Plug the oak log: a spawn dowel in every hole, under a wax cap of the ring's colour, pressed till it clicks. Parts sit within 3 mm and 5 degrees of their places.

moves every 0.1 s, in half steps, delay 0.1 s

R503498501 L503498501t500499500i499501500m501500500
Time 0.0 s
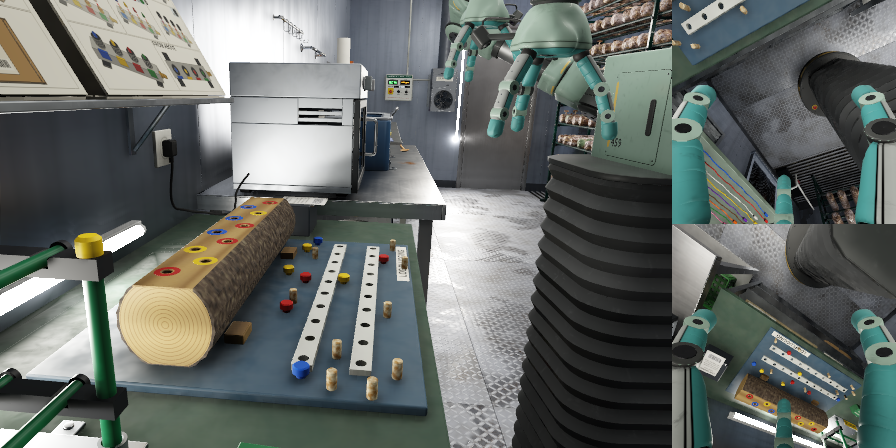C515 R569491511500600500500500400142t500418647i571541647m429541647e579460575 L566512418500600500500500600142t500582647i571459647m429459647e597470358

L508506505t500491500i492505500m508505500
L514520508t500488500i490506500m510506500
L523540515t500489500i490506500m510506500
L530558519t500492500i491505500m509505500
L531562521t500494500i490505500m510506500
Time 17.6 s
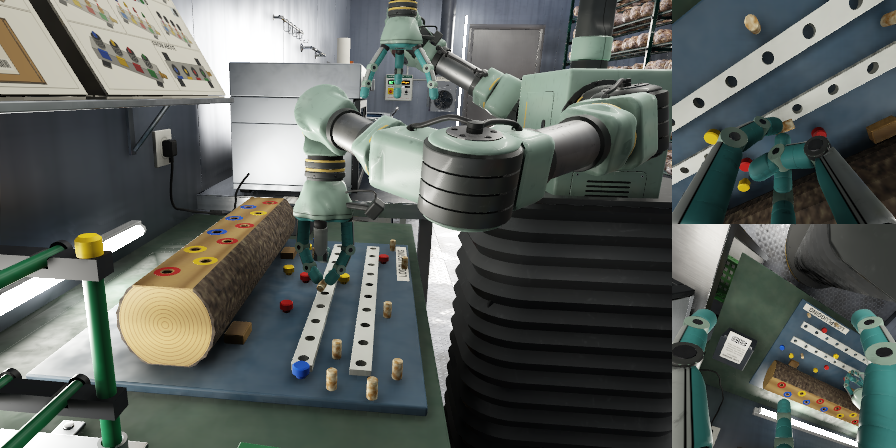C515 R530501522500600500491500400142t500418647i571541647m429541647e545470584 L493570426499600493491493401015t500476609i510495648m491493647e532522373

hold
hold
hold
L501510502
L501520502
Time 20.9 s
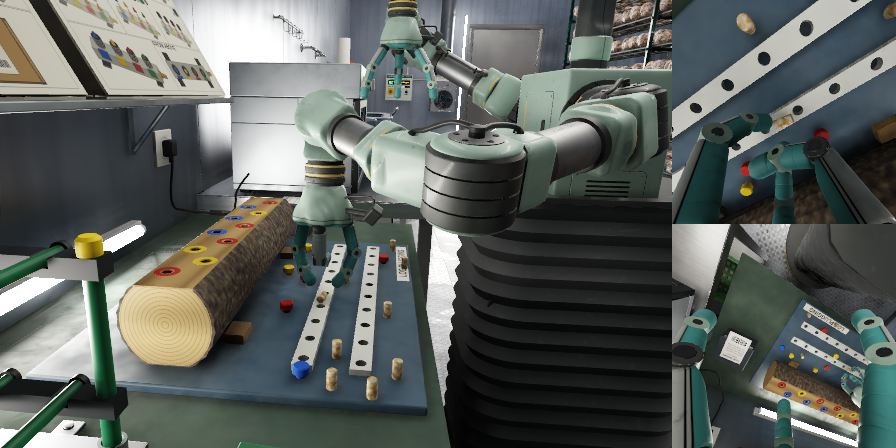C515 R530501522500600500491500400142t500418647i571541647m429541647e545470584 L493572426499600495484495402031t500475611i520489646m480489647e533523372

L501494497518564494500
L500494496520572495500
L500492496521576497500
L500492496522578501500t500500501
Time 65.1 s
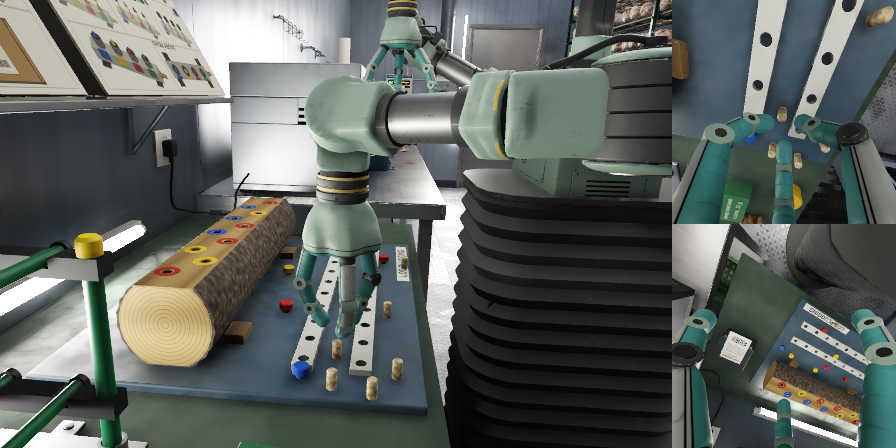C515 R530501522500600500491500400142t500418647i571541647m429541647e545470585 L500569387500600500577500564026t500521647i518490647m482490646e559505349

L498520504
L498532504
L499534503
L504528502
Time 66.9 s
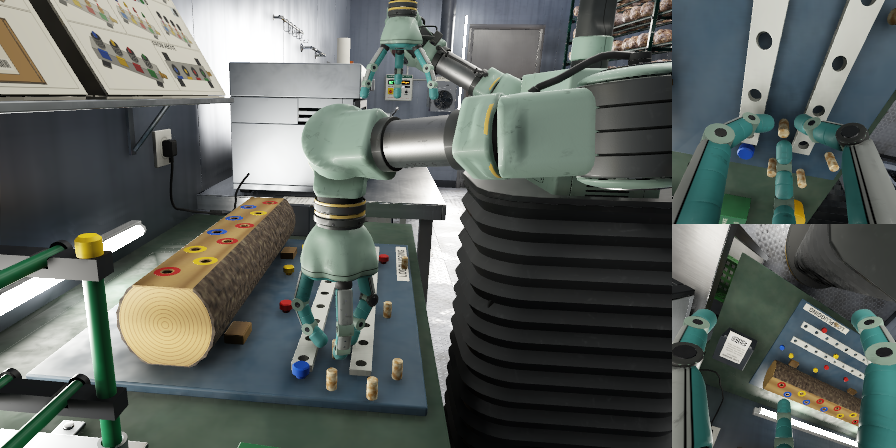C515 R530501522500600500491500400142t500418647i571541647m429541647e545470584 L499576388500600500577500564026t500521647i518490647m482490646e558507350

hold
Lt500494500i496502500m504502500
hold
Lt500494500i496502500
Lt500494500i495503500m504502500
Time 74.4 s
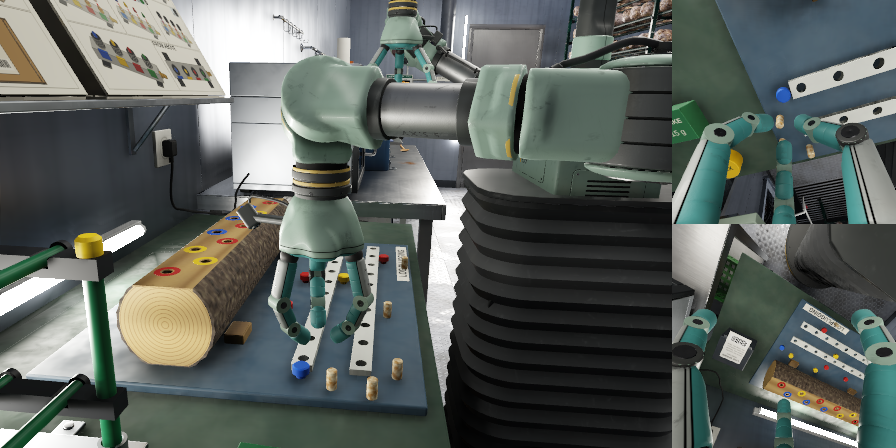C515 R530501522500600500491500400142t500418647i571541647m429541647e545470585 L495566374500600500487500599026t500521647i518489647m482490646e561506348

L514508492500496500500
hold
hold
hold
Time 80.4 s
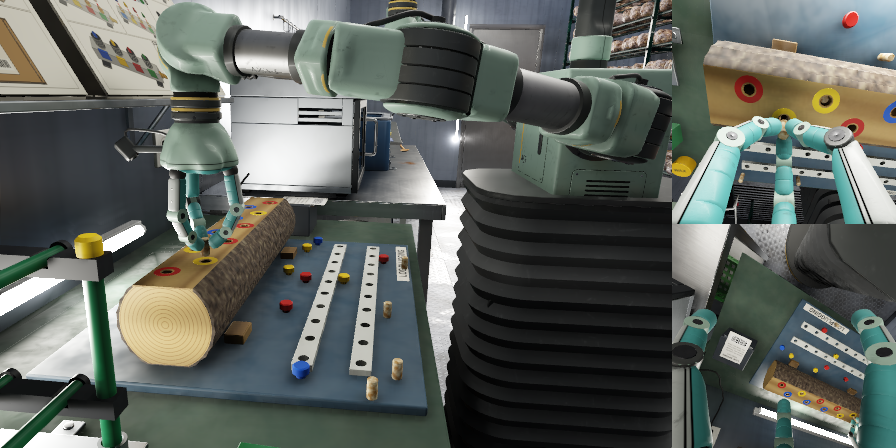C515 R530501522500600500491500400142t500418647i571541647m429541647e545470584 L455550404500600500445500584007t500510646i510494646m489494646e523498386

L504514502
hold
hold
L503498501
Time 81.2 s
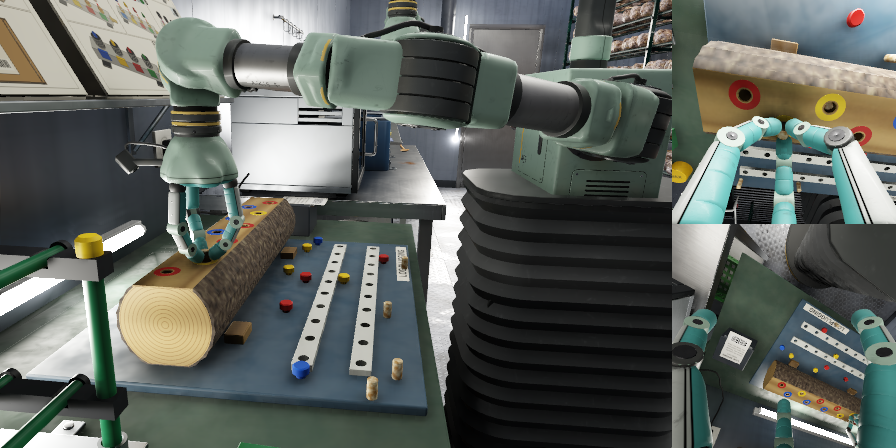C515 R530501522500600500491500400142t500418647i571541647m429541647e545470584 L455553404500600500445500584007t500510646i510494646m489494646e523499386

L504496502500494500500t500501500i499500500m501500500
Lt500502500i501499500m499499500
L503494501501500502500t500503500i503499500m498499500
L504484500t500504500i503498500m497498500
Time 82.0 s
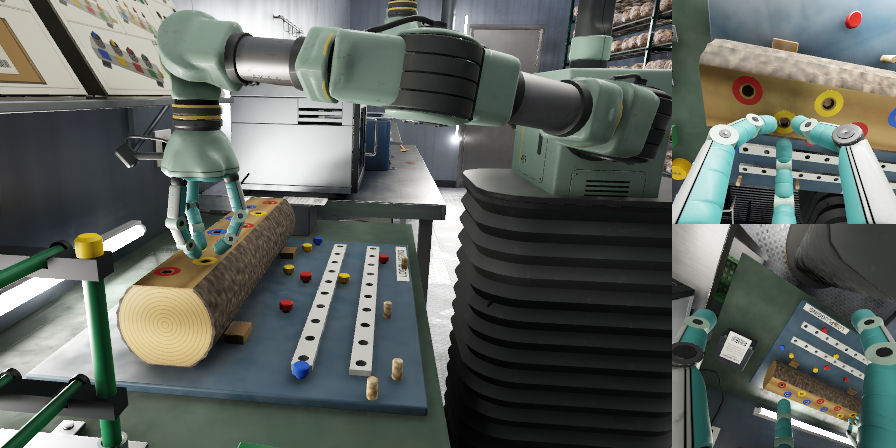C515 R530501522500600500491500400142t500418647i571541647m429541647e545470584 L455551403500600500444500583022t500519647i516491647m483490646e524498385

L571502451502474499500
L591510437502470499500
L604518429502466499500
L611528425502466499500
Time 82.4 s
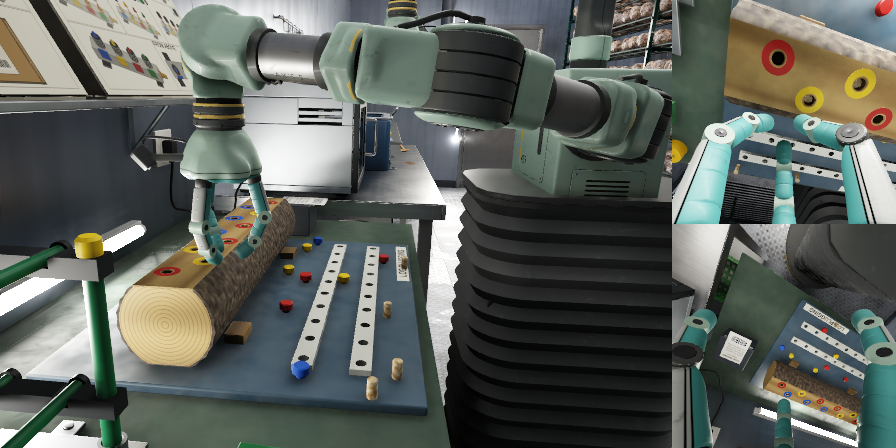C515 R530501522500600500491500400142t500418647i571541647m429541647e545470584 L465551396500600501433499574026t500521647i518490647m482490646e532498373

L614534425502464499500
L614542425499464498500
L613546428499464498500
L610548430499466498500
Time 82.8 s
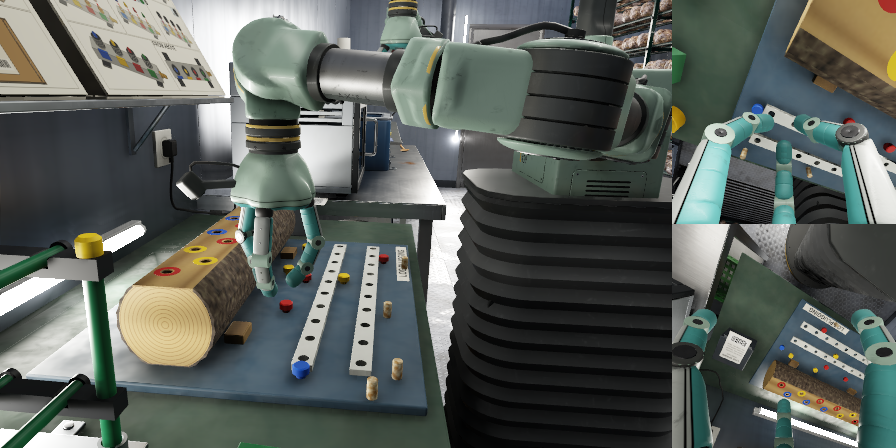C515 R530501522500600500491500400142t500418647i571541647m429541647e545470584 L483556384500600501420499560026t500521647i518490647m482490646e548503357

L605544433500468500500
L595540441500472500500
L582534449498476501500
L564526462499480498500
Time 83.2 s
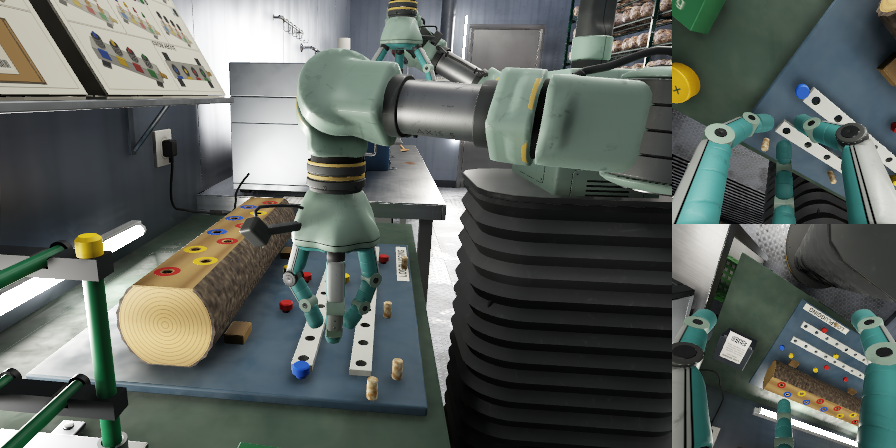C515 R530501522500600500491500400142t500418647i571541647m429541647e545470585 L500564373500600501410499544026t500521647i518490647m482490646e565508346

L546518472499486498500
L529510485499490498500
L515502494500496500500
hold
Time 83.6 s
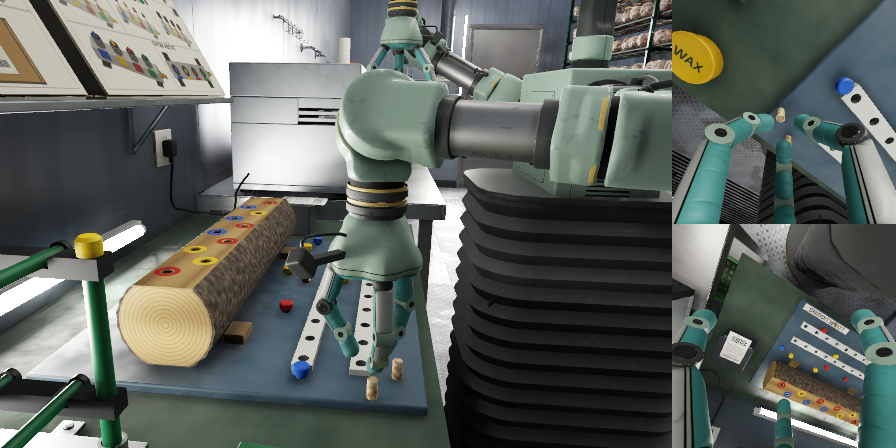C515 R530501522500600500491500400142t500418647i571541647m429541647e545470585 L509568368500600500406500535026t500521647i518490647m482490646e575510343

hold
hold
L503510501
L503524501
L503534501
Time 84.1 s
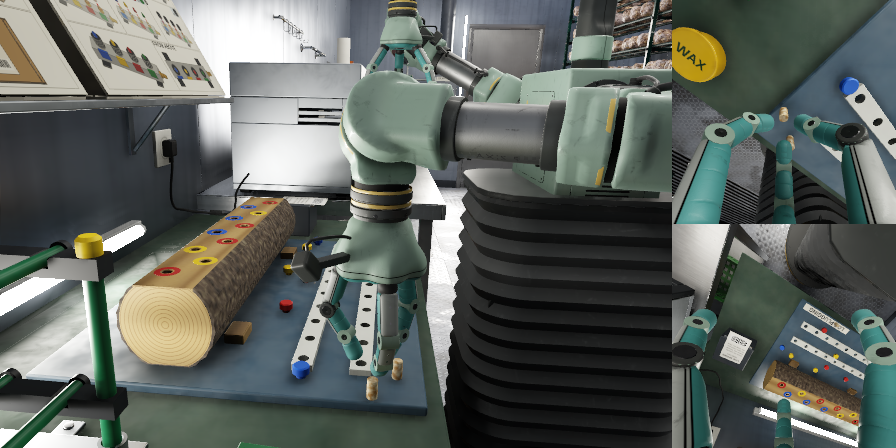C515 R530501522500600500491500400142t500418647i571541647m429541647e545470585 L509569368500600500406500535026t500521647i518490647m482490646e575510343

L503534501
L503528501
L503522501
hold
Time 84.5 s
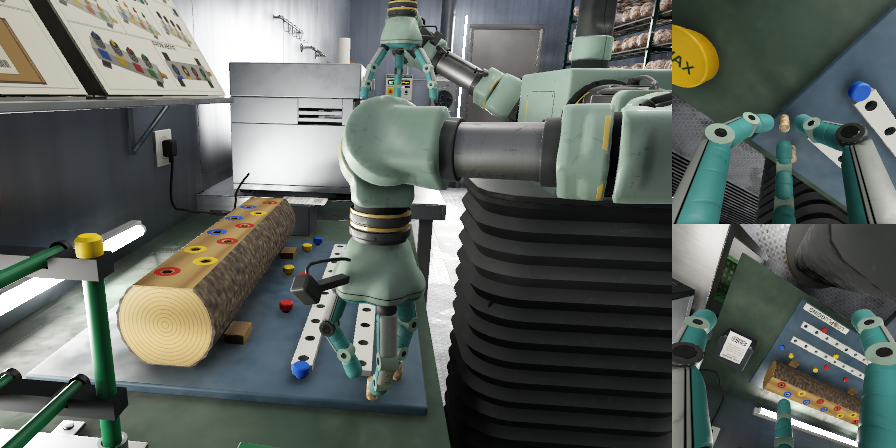C515 R530501522500600500491500400142t500418647i571541647m429541647e545470585 L509574367500600500406500535026t500521647i518490647m482490646e575511343

hold
hold
hold
Lt500495500i495503500m504502500
hold
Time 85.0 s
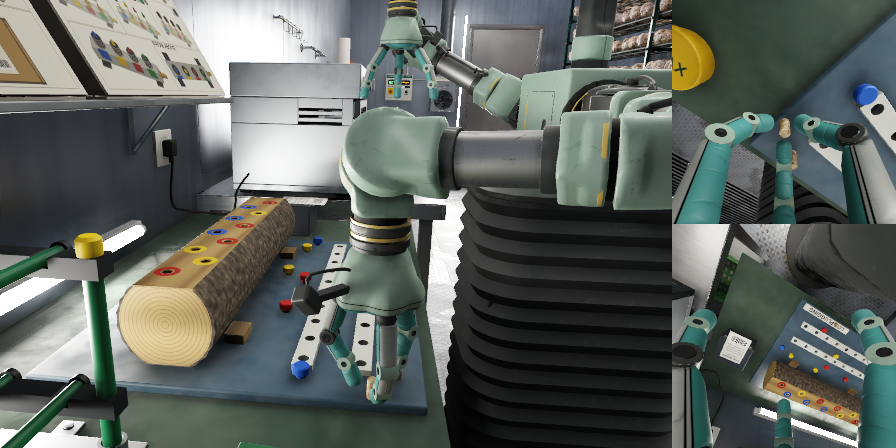C515 R530501522500600500491500400142t500418647i571541647m429541647e545470585 L509576367500600500406500535026t500521647i518490647m482490646e575512343

Lt500495500i495503500m504502500
Lt500495500i495503500m504503500
Lt500495500i495503500m504503500
Lt500495500i495503500m504503500
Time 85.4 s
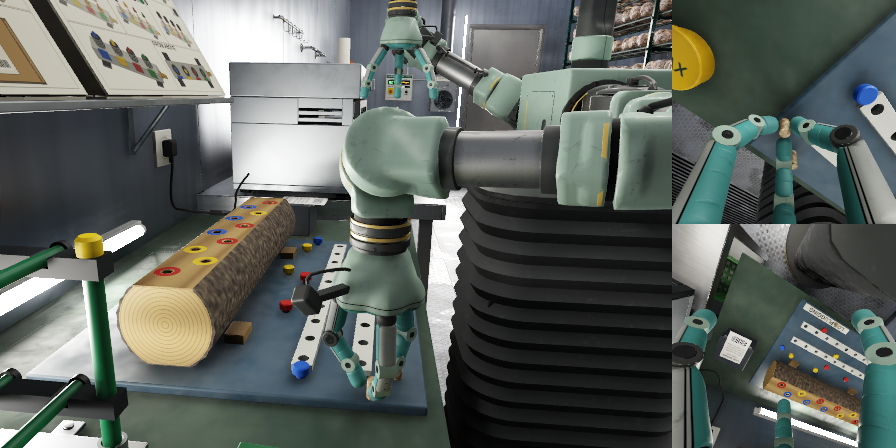C515 R530501522500600500491500400142t500418647i571541647m429541647e545470585 L509576367500600500406500535013t500514647i512493647m487492647e575512343

Lt500495500i495503500m505502500
Lt500498499i496502498m503501499
Lt500495497i492504495m507504496
Lt500494496i491505494m508505495
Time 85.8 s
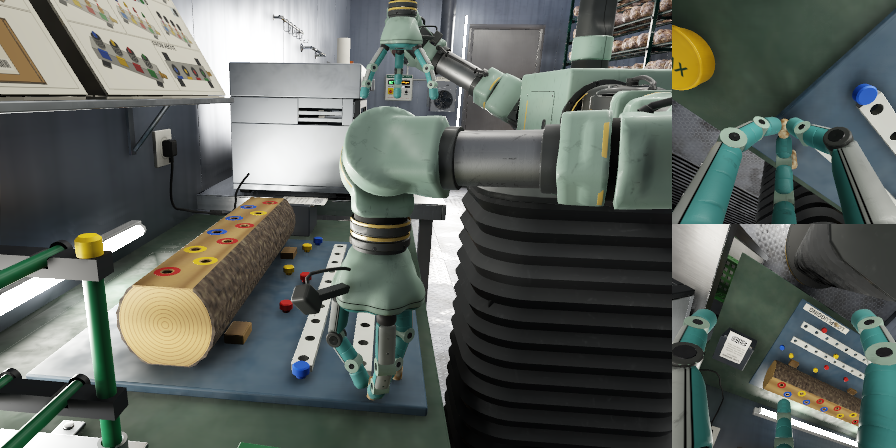C515 R530501522500600500491500400142t500418647i571541647m429541647e545470585 L509576367500600500406500535009t500512648i510494648m488493648e575512343

L502490503
L502478503
L498464508498502501500
L489456516500508500500i493504496
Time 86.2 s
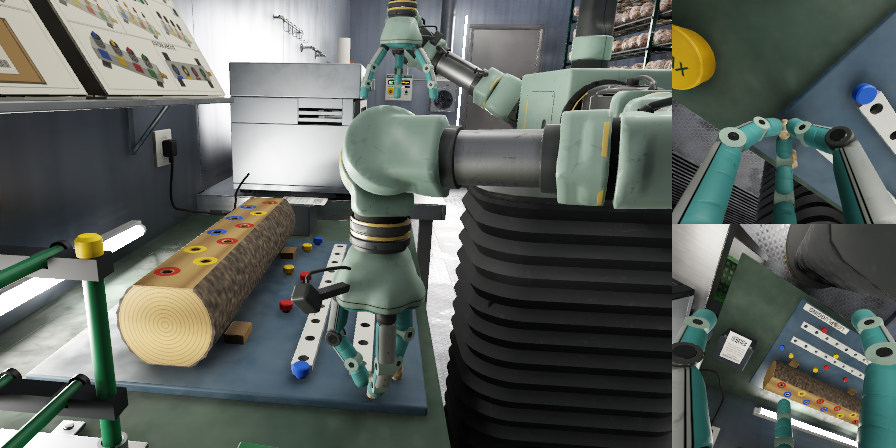C515 R530501522500600500491500400142t500418647i571541647m429541647e545470585 L509575367500600500406500535007t500511647i509495647m489494647e575512343

L476448530500514500500
L459438548500520500500
L444432566500524500500
L431428583500526500500
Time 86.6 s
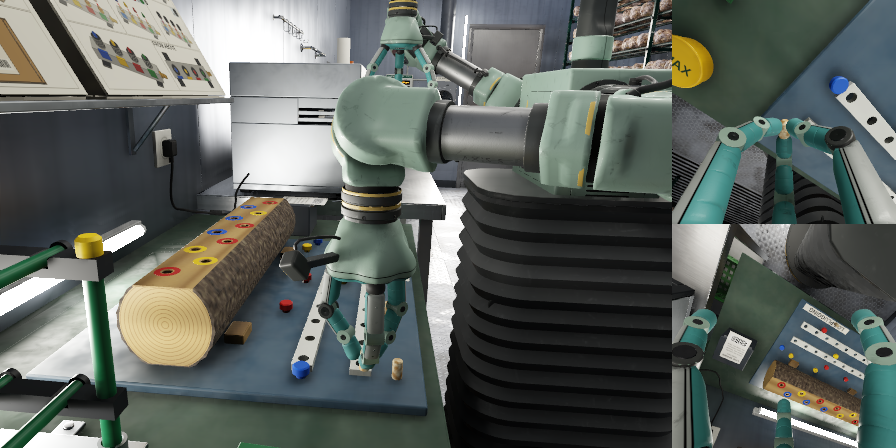C515 R530501522500600500491500400142t500418647i571541647m429541647e545470585 L506568371500600501409500540007t500511647i510495647m489494647e571510344

L422430595500528500500
L417436603500528500500
L412442606500528500500
L411452609500528500500
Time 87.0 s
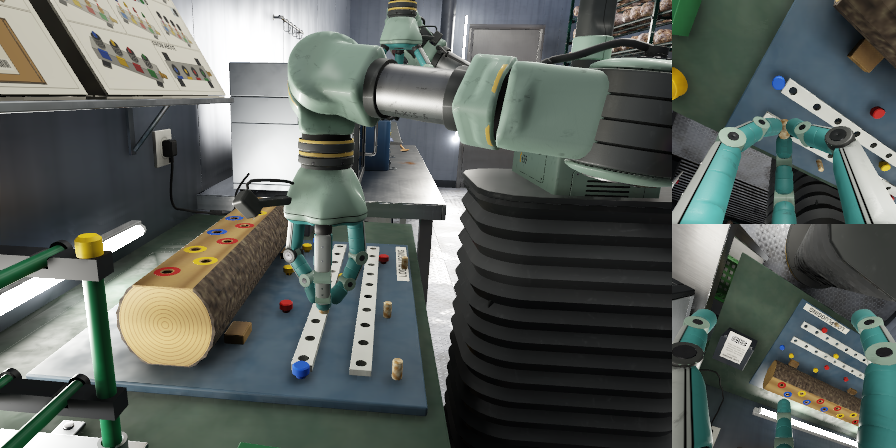C515 R530501522500600500491500400142t500418647i571541647m429541647e545470585 L492556386500600501417500555007t500511647i510495647m489494647e551505354

L410458611500530500500
L409466612498530501500
L410472611499532503500
L412478610499530503500
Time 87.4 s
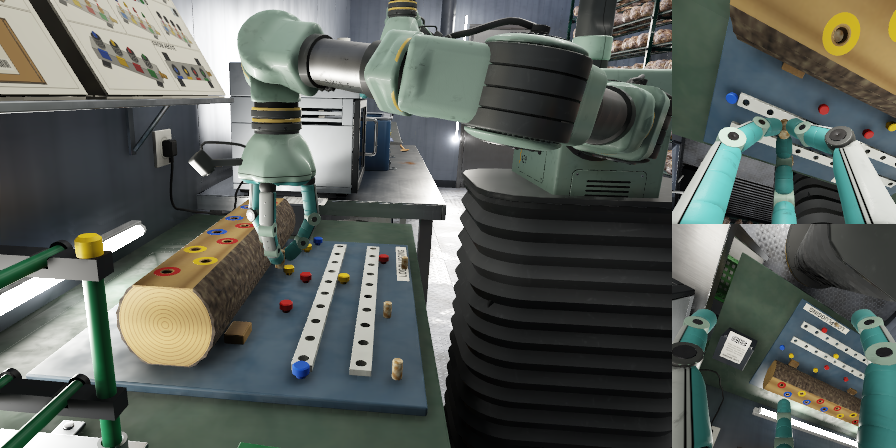C515 R530501522500600500491500400142t500418647i571541647m429541647e545470584 L478551401501600501425500567007t500511647i510495647m489494647e538501366

L420482604499530503500
L429484591499526503500
L442488574499524503500
L456490559501518502500
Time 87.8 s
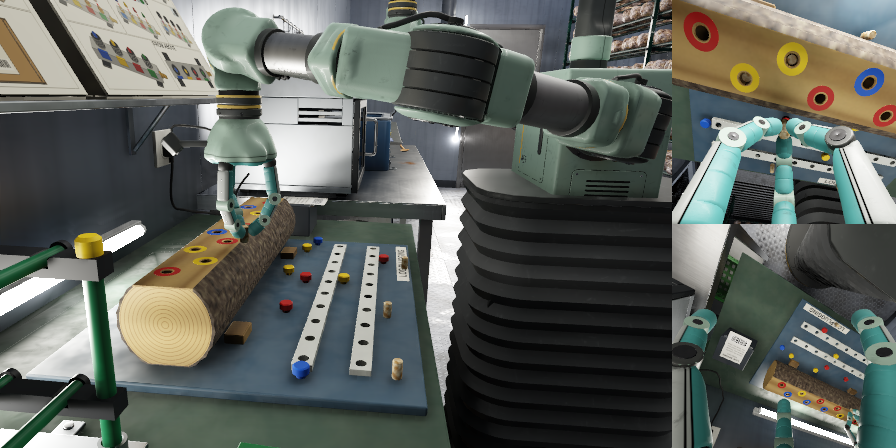C515 R530501522500600500491500400142t500418647i571541647m429541647e545470584 L463548420500600500439500579007t500511647i510495647m489494647e523497387

L472494540500512500500
L485496523500506500500
hold
hold
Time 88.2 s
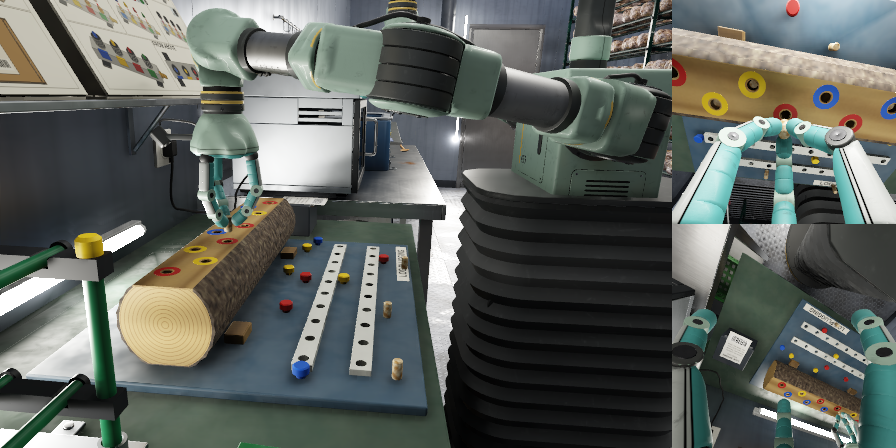C515 R530501522500600500491500400142t500418647i571541647m429541647e545470584 L457547426500600500444500583007t500511647i510495647m489494647e520496393

hold
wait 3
L504498500
hold
hold
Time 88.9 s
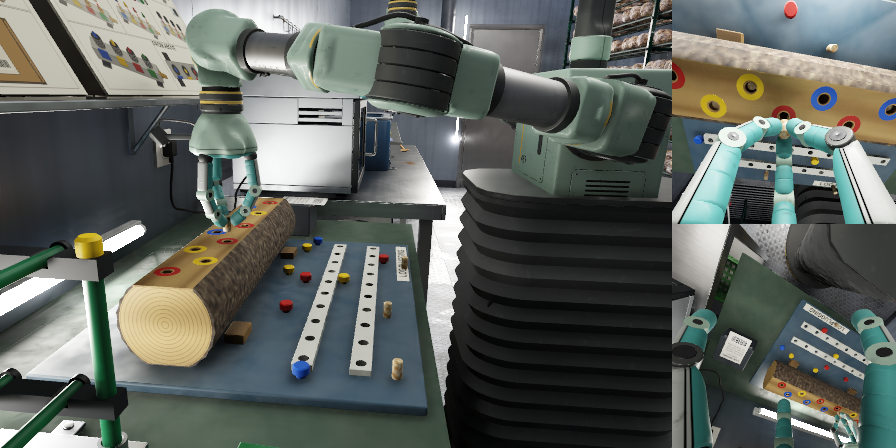C515 R530501522500600500491500400142t500418647i571541647m429541647e545470584 L457547426500600500445500583007t500511647i510495647m489494647e520496394

hold
L502508499m507505495
L502518499
L502526499
L503526501
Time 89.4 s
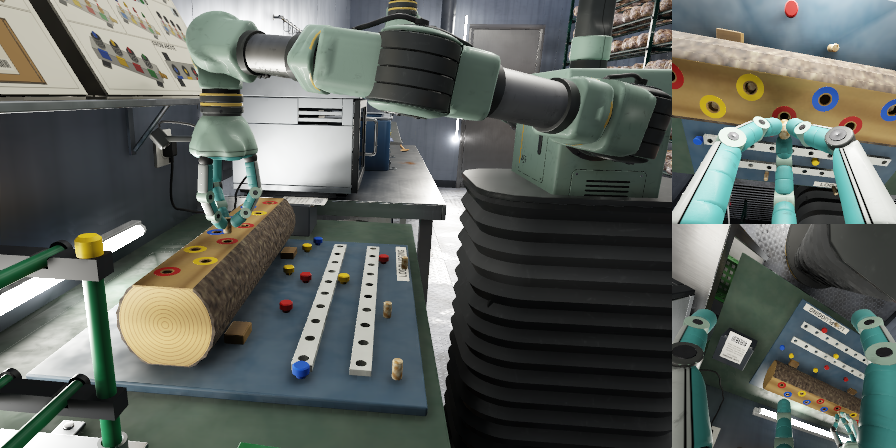C515 R530501522500600500491500400142t500418647i571541647m429541647e545470584 L457548426500600500445500583007t500511647i510495647m489494646e520497393

L503520501
L504514500
hold
hold
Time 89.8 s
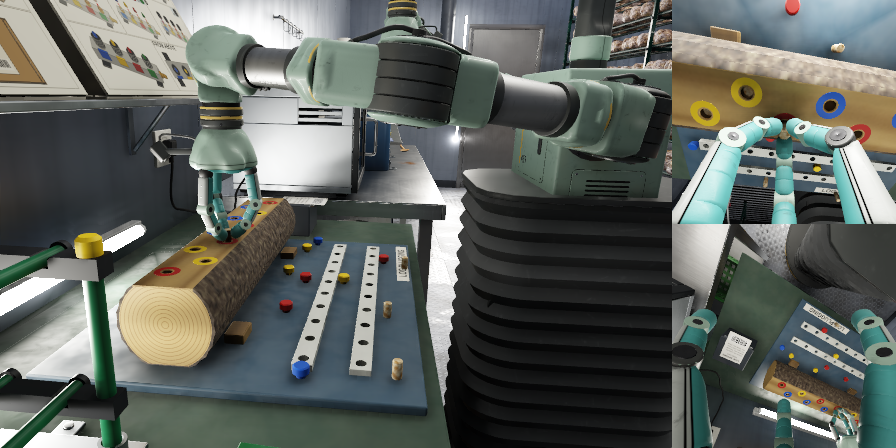C515 R530501522500600500491500400142t500418647i571541647m429541647e545470584 L457553426500600500445500583007t500511647i510495647m489494646e520499393

L503498501
L503498501
hold
hold
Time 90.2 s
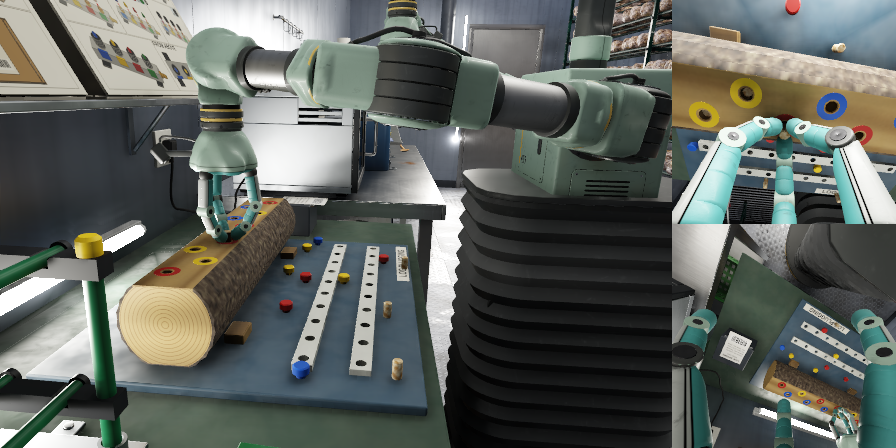C515 R530501522500600500491500400142t500418647i571541647m429541647e545470584 L457553426500600500445500583007t500512647i510495647m489494646e520499393

L503498501500498500500t500497498i496502498m503502498
L503496501500496500500t500501500i499500500m501500500
Lt500502500i501499500m499499500
L504492500500500500500t500503500i503499500m498499500
L504484500500504500500t500503500i504498500m497498500
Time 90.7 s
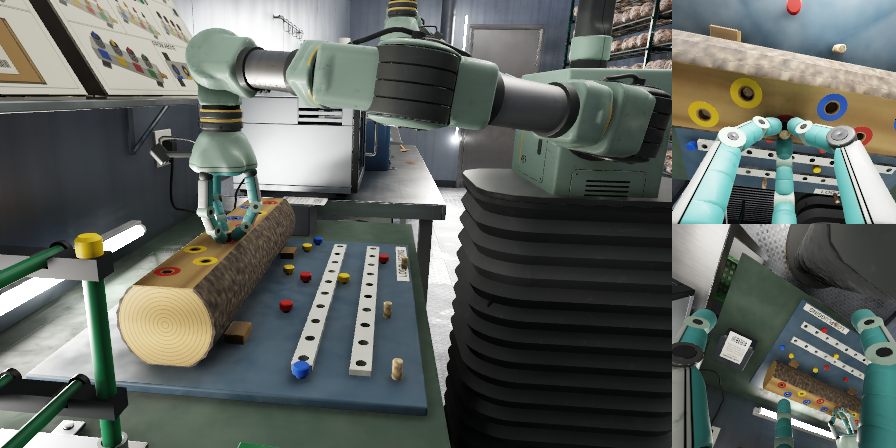C515 R530501522500600500491500400142t500418647i571541647m429541647e545470584 L457553426500600500443500582010t500513647i510494647m488494646e520499393

L510476497500506500500t500507500i508495500m493496500
L519478489500510500500m495497500
L532486476500516500500i505497500
L549496461500522500500
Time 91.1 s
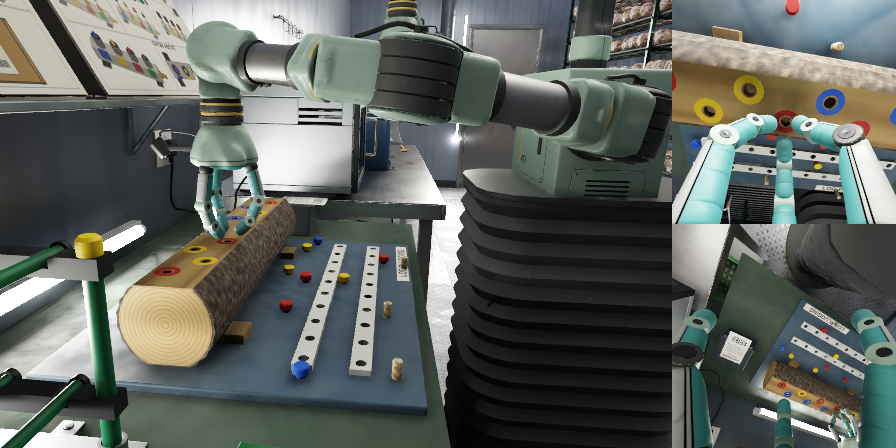C515 R530501522500600500491500400142t500418647i571541647m429541647e545470584 L458550425500600500446500584024t500520647i517490647m482490646e521498390

L565500445500526500500
L584504429500530500500
L598506418500532500500
L607510411502534499500
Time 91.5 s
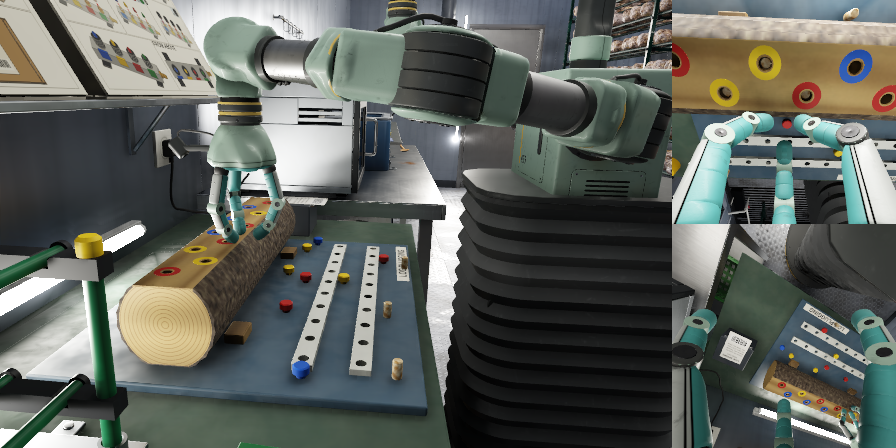C515 R530501522500600500491500400142t500418647i571541647m429541647e545470584 L469551416500600500459500591026t500521647i519490647m482490646e530498376

L611514409502532499500
L611518409501532497500
L610524411499532498500
L608530412499532498500
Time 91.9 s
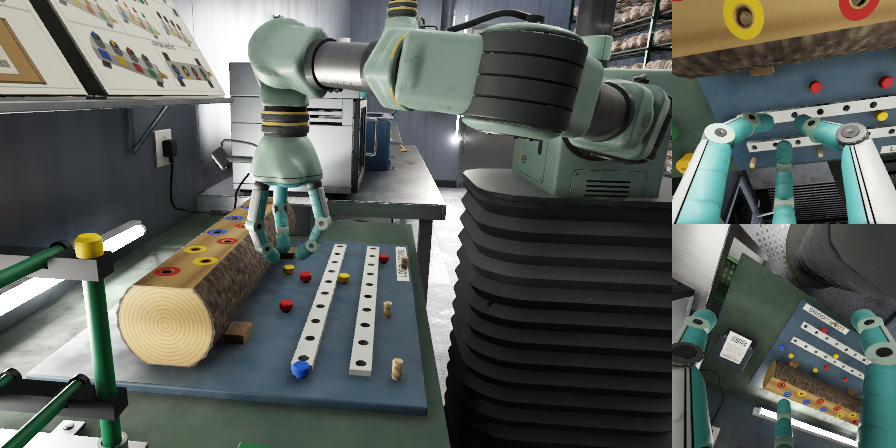C515 R530501522500600500491500400142t500418647i571541647m429541647e545470584 L484553403500600501474499597026t500521647i519490647m482490646e542500362

L608538415500532500500
L604542417500530500500
L598546423500530500500
L588546434499526498500
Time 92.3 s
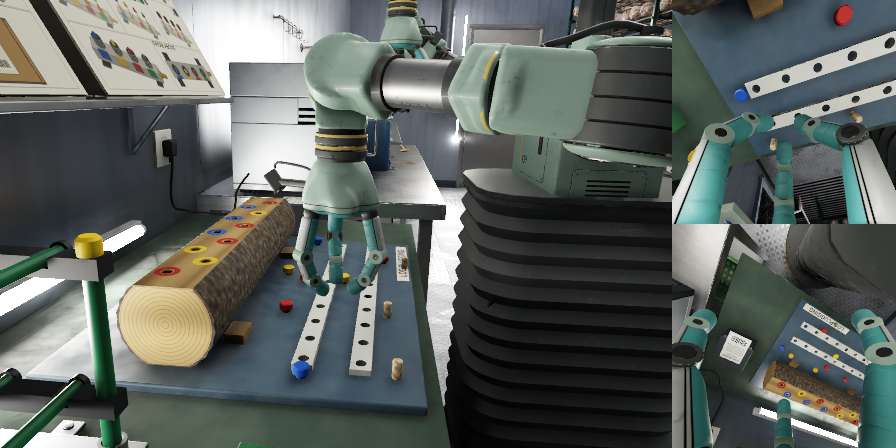C515 R530501522500600500491500400142t500418647i571541647m429541647e545470584 L501559389499600500492500600026t500521647i519490647m482490646e559504349

L574542444500524500500
L556534457500518500500
L543524470500514500500
L526514482
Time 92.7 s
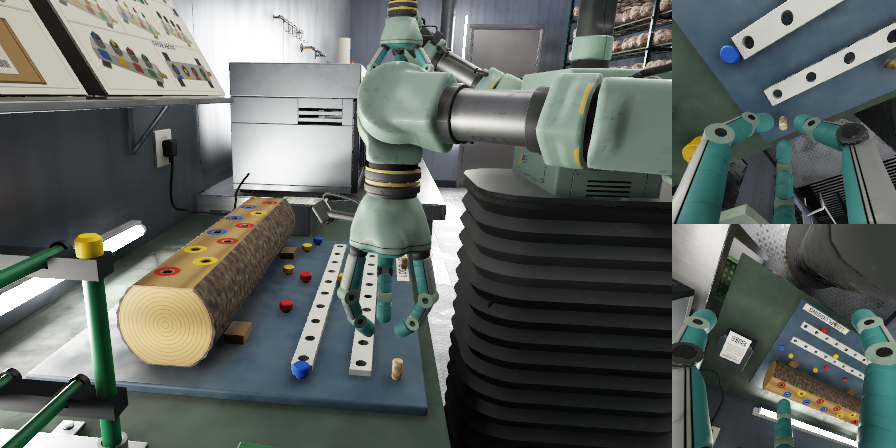C515 R530501522500600500491500400142t500418647i571541647m429541647e545470585 L515567379499600500507500600026t500521647i519490647m482490646e576509342

hold
hold
hold
hold
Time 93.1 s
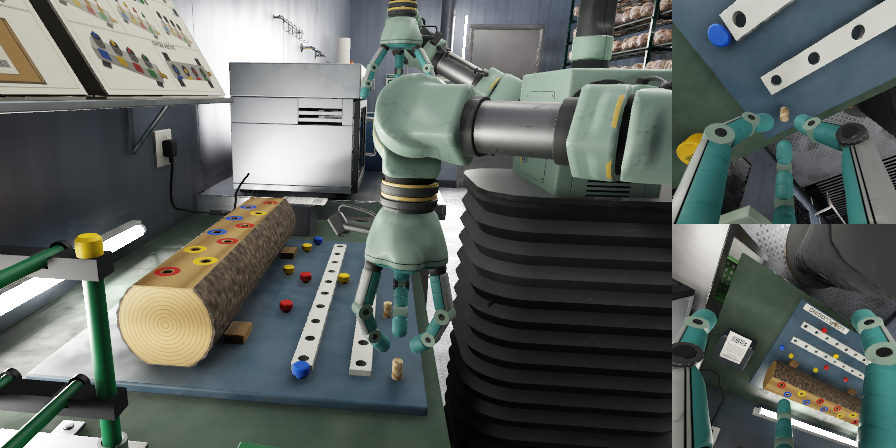C515 R530501522500600500491500400142t500418647i571541647m429541647e545470585 L517568377500600500510500600026t500521647i519490647m482490646e578509342

hold
hold
L502494503
hold
hold
L501496502
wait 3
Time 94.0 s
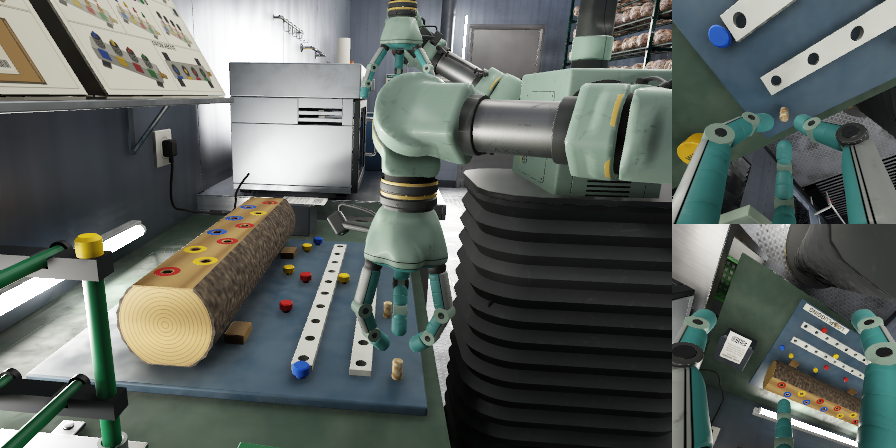C515 R530501522500600500491500400142t500418647i571541647m429541647e545470585 L517568377500600500509500600026t500521647i519490647m482490646e578509342

L502512503
L502526503
L502536503
L503536501
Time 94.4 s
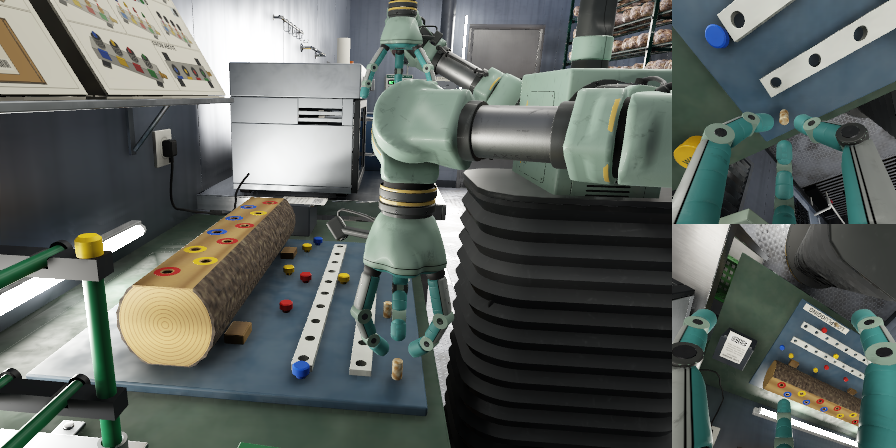C515 R530501522500600500491500400142t500418647i571541647m429541647e545470585 L517571377500600500509500600026t500521647i519490647m482490646e578509342

L503528501
L503522501
hold
hold
